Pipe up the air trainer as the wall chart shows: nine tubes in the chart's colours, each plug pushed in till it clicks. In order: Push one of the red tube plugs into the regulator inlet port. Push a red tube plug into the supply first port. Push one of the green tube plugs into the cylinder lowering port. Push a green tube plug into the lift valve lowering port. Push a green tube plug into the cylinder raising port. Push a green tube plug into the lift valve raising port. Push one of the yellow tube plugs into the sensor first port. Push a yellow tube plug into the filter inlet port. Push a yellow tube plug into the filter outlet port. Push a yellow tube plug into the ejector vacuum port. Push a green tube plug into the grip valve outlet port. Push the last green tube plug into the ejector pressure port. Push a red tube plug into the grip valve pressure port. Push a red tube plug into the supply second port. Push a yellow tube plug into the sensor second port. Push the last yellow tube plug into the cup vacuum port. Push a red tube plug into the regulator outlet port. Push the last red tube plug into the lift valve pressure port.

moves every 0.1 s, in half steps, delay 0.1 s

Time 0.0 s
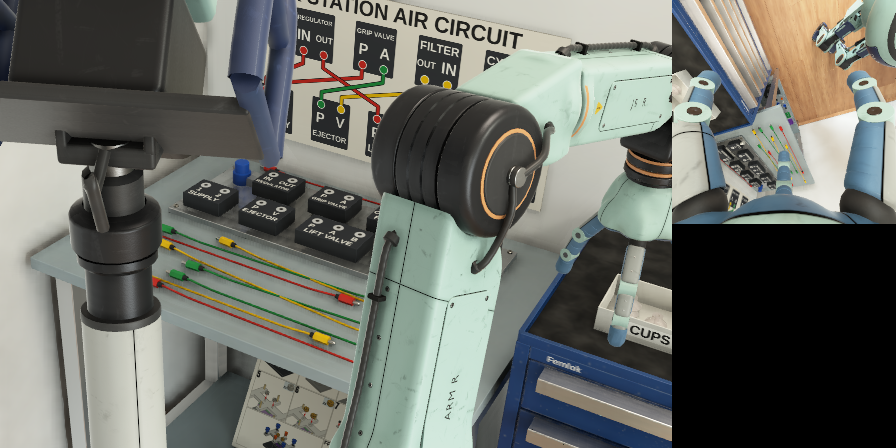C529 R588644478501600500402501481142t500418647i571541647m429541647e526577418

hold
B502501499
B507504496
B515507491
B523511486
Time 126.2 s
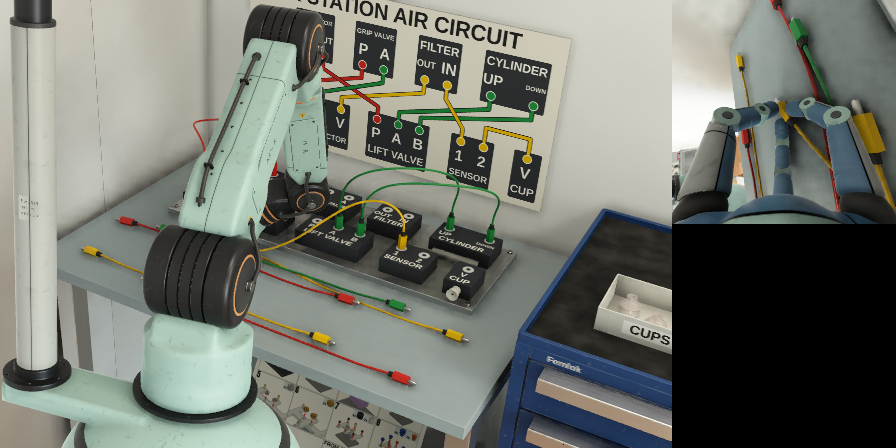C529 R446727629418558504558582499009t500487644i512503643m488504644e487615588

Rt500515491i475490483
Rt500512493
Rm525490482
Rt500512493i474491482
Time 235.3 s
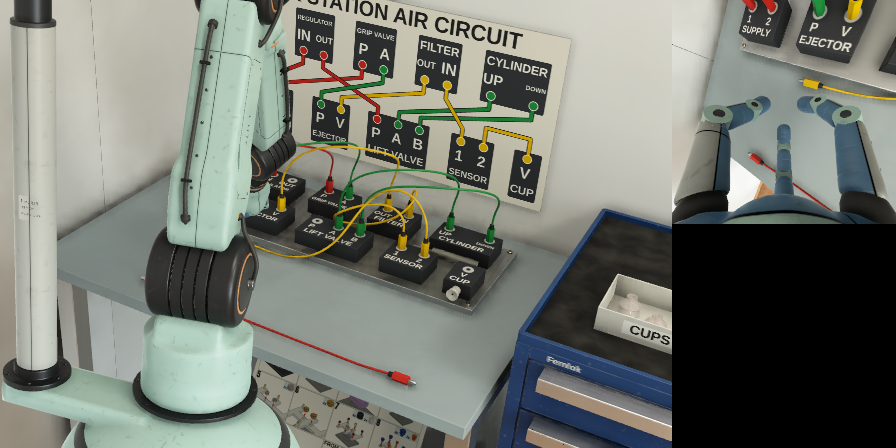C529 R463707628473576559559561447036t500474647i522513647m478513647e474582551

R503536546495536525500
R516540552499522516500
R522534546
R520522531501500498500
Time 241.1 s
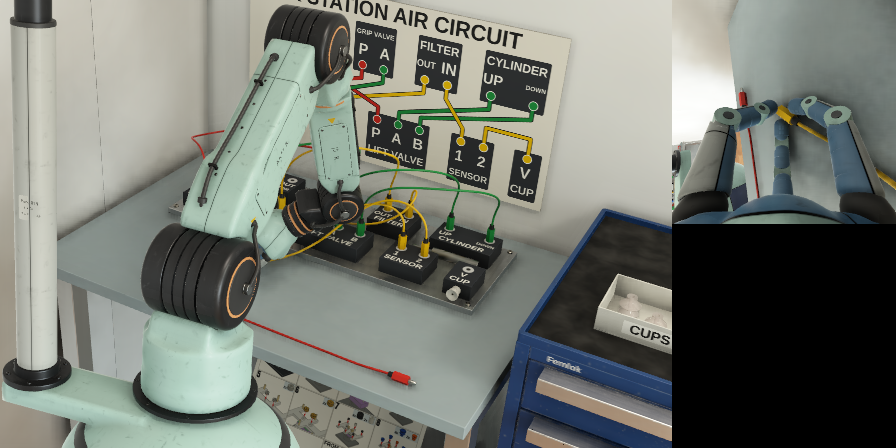C529 R461727619419558502558581500015t500484647i515505646m485505646e495613584

Rt500513493i482494490m517494490
Rt500521487i473488480m527489481
Rt500518488i472488479m527488480
Rt500513491i475491482
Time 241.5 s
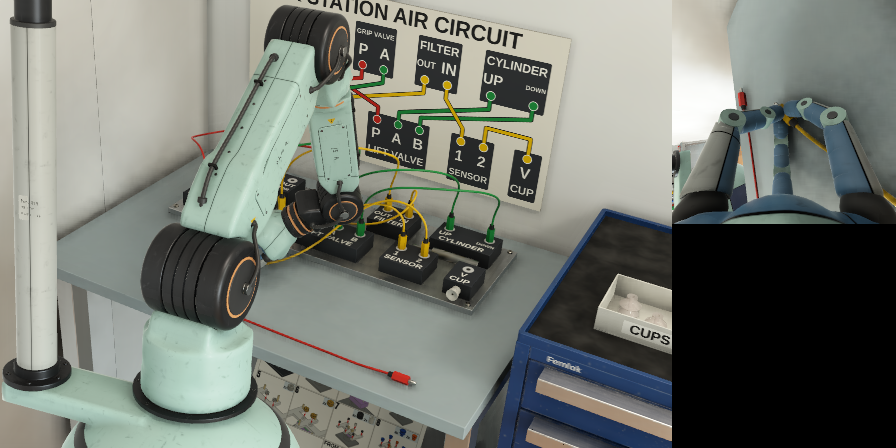C529 R461727619419558502558581500003t500494642i511501643m489502643e495613584

Rt500512492i475492482
Rm525491482
hold
Rt500511493
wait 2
R500486500
R503466499501498498500
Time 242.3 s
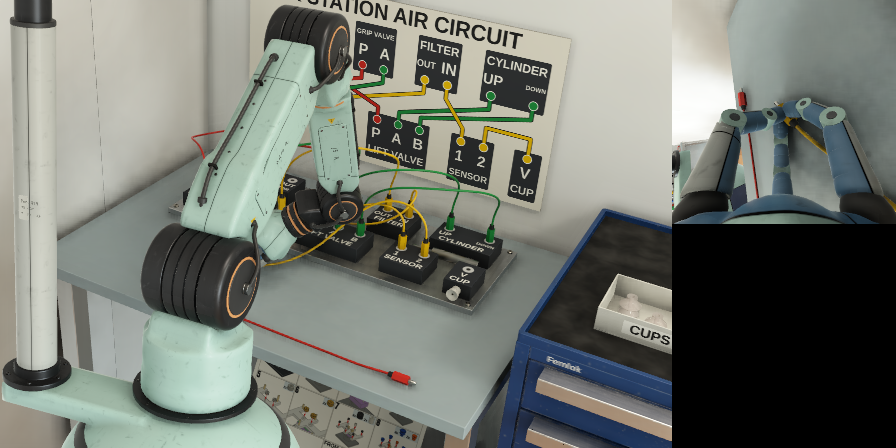C529 R461727619419558502558581500002t500494641i511501643m489502643e495613584

R522440496511492495500t500512492i475491482m525490482
R547422488523484491500
R573424482536476490500
R592434475546466490500
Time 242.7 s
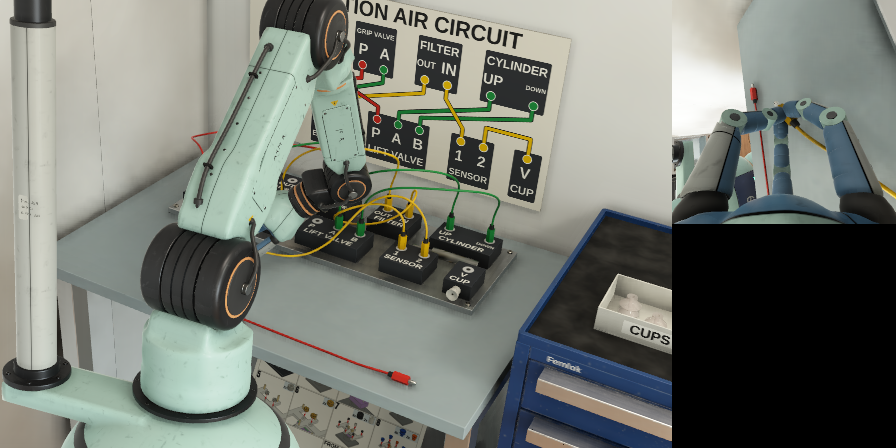C529 R468714618421562502561578514002t500495641i510501643m489502643e494601573

R600448474550462491500
R598456473550462491500
R600460471552462492500
R600464471553460493500
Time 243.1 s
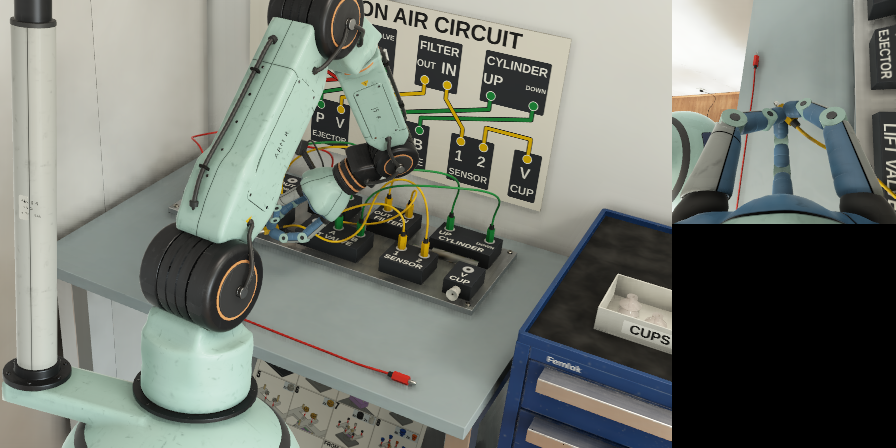C529 R489702612425566506557559557002t500495641i510501643m489502643e500596564

R598470473551460493500
R597472474550460491500
R596474476550460491500
R596476476550460491500
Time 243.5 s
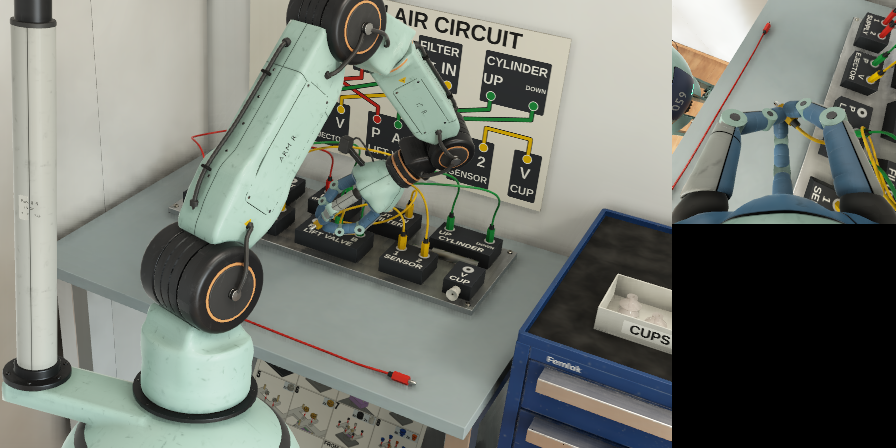C529 R511695606427567510537527589002t500495641i510501643m489502643e507597559

R596480476550460491500
R595484478550460491500
R591486480548460489500
R592490483549460488500
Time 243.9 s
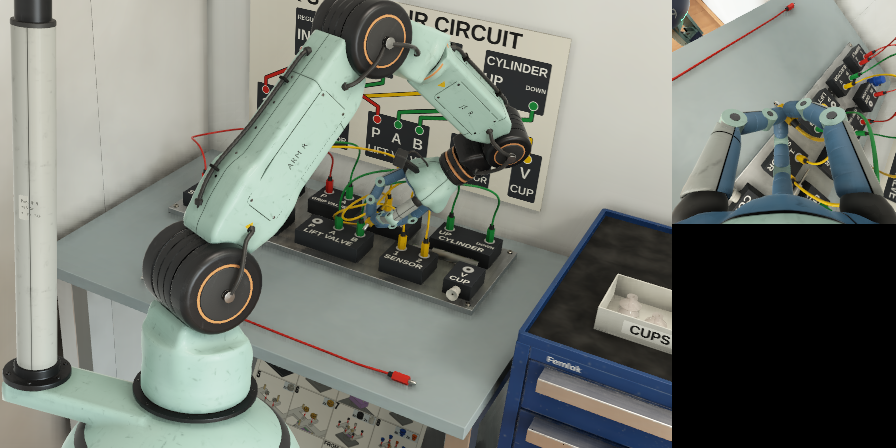C529 R532691601428568513508489599002t500495641i510501643m489502643e516601556

R589496486548460487500
R590500489548458487500
R587506494548460487500
R583512496546460485500
